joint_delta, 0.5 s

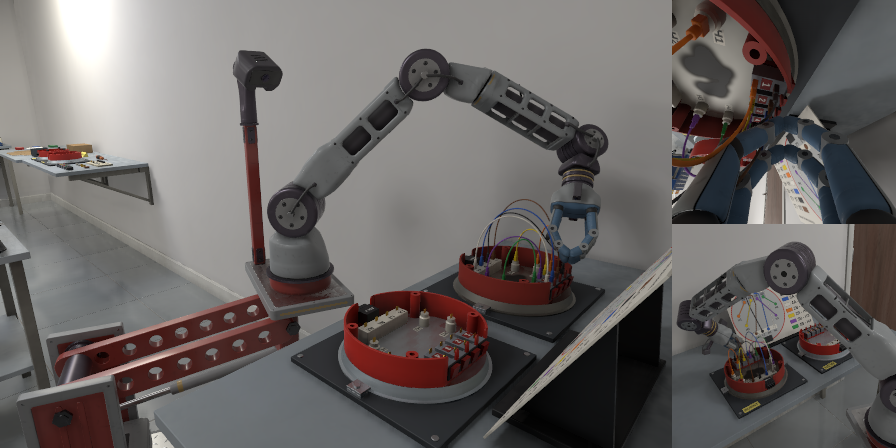R joints 30 39 81 -37 77 32, 757 -422 106, -46 -41 -79, 67 -75 -1, 0, tips 18 -5 146, 18 5 146, -18 5 146, -18 -5 146. Torso joints 285. Base. Camera 23 -1037 414, 34 90 -27, 93 -36 -2

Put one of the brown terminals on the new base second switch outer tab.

R500500500500500501508t500494500i500508500m500460468r500540468 B500500500
